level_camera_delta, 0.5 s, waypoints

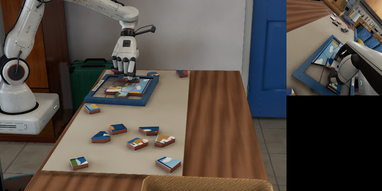R -71 647 1826, 0 100 2, -12 2 -99, 22, tips 25 36 155, 25 93 157, 9 64 89, -14 61 80, -31 59 72. Base. Camera 697, -1 37 93, 100 3 0

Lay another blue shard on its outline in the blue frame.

R502508498500500500485t501516494i502485494m500500500r500500500l501500500
